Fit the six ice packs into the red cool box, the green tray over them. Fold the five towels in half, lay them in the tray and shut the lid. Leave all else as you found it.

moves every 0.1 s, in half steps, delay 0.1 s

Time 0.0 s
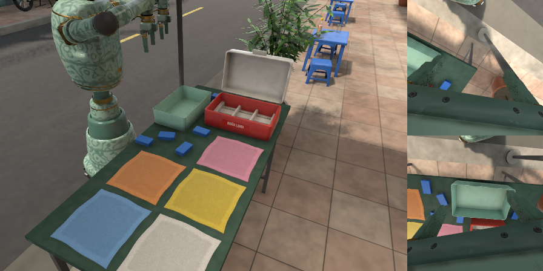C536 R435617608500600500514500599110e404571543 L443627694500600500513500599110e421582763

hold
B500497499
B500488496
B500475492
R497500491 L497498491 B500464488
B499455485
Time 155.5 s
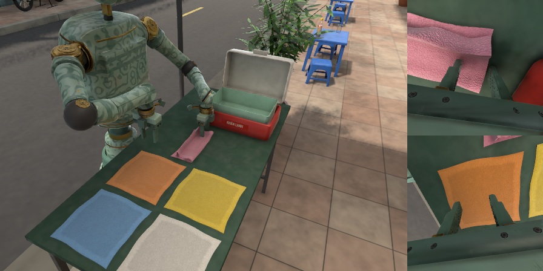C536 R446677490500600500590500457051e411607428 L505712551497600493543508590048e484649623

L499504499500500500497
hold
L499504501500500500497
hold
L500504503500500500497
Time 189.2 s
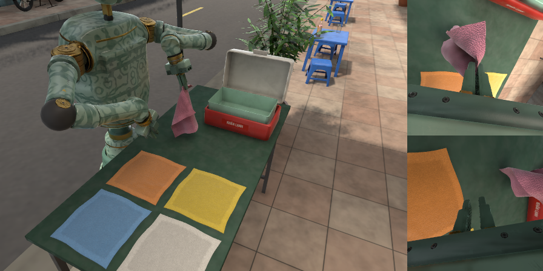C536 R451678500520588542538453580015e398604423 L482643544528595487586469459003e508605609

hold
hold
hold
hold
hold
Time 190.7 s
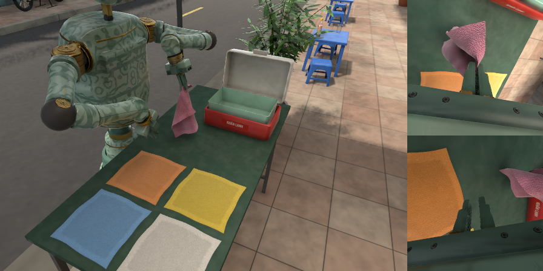C536 R451678500520588542538453580015e398604423 L482643544528595487586469459003e508605609

hold
L507508499
L517520498499500499500
L526530498
L528534498499502496500
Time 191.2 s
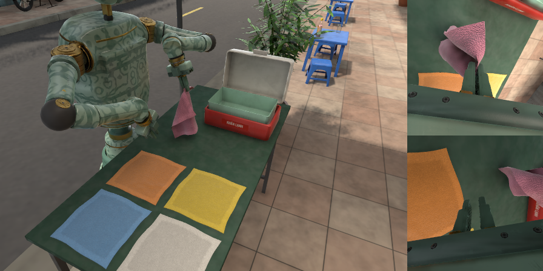C536 R451678500520588542538453580015e398604423 L484646544529595487586468460003e508608610

L530536494e484558515
L531538492499500496500
L533538491
L533536491
L534534490
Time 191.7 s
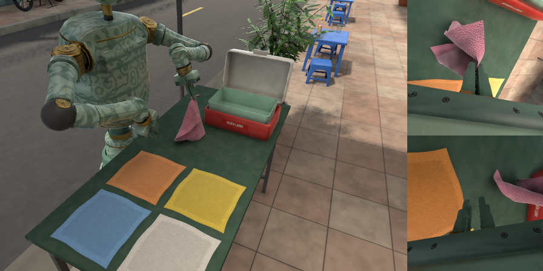C536 R451678500520588542538453580015e398604423 L493656542531594486585466459003e504622614

L534532490
L534532487
L534534487
L534534487e480536499
L533534488e479534498
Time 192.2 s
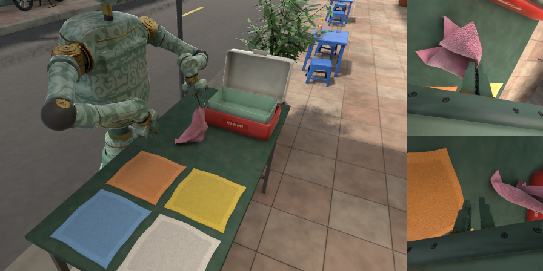C536 R451678500520588542538453580015e398604423 L502665539531594486585466459003e499632615

L533532488
L534532487
L534532487
L534532487
L534532487
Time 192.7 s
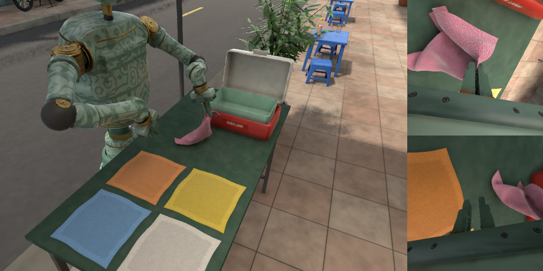C536 R451678500520588542538453580015e398604423 L512675535531594486585466459003e495638614

L533532488
L534532487
L533532485
L534532487
L534532487
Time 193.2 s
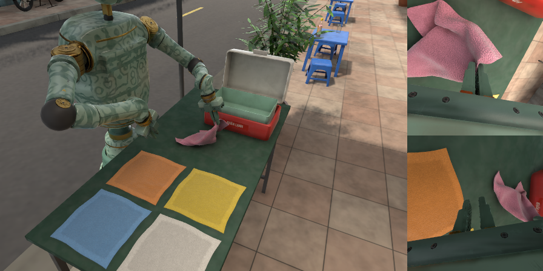C536 R451678500520588542538453580015e398604423 L521684532531594486585466459003e493641611

L534532487
L534532487
L534530487
L534530487
L536530485500500500500
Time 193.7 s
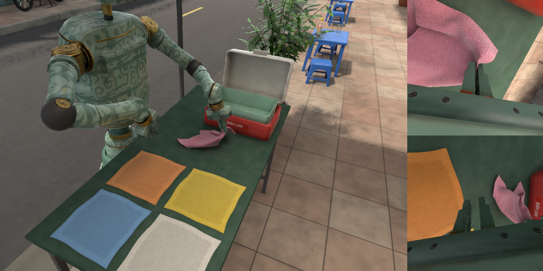C536 R451678500520588542538453580015e398604423 L531693528531594486585466459003e493642606

L537528487
L536526485500500503500
L537526487
L536522485
L533520485501500501500
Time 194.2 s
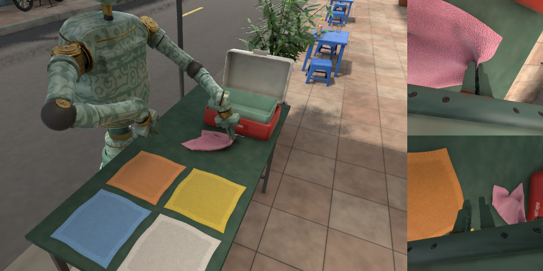C536 R451678500520588542538453580015e398604423 L541701524529595486585468459003e493641597

L529518489
L524514491
L519512493500500500500
L514508495
L509504497
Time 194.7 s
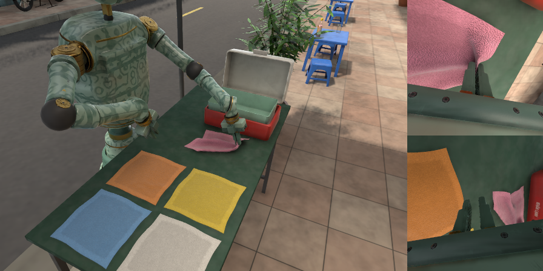C536 R451678500520588542538453580015e398604423 L548705522528595487586469459003e492638588

hold
L500500500
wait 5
L499498501500500500527
hold
hold
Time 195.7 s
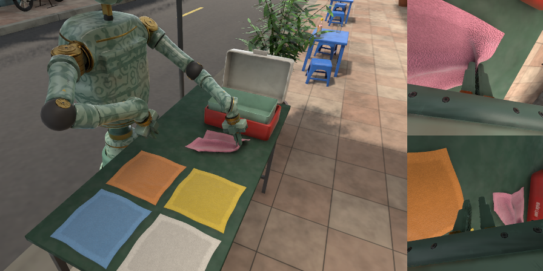C536 R451678500520588542538453580015e398604423 L548706521529595487586469459003e492638587

hold
hold
hold
hold
hold
R506500503500506503525 L500490500500500503510
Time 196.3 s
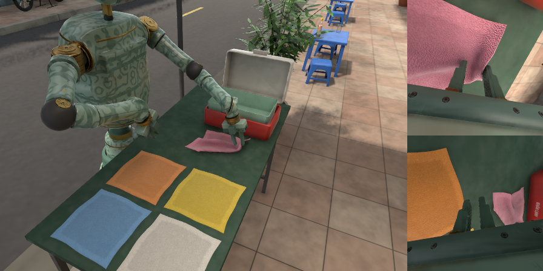C536 R451678500520588542538453580015e398604423 L548706521528595487586469459030e492638587

R511500506498514504500 L500482500501500504500
R517502509496522507500 L499474501501500504500
R519502512494528508500 L497468500503500506500
R522502512494530508500 L497462503503500506500
R525502512493532510500 L496460501503500506500
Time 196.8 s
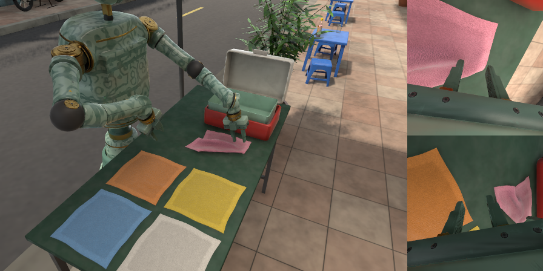C536 R455679502522591536554458573040e403606425 L548700521525596488587473459040e494636587

R525504512493532510500 L496462504504500507500
R524502513494532508500 L493462507504500507500
R522504512494532508500 L487464512503500506500
R522502512493532510500 L484468518503500506500
R524502513493532510500 L482472522504500507500
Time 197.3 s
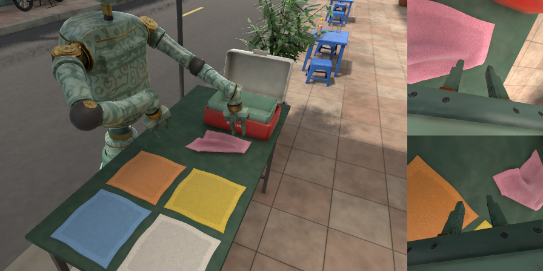C536 R461680505523594523577468555040e414609430 L546690523519598491588479458040e496633589

R525502512493532510500 L480476525504500507500
R525504512493532510500 L477482528503500506500
R522502512494532508500 L475484529503500506500
R521502513494532508500 L475484529503500506500
R522502512493532510500 L475484529503500506500
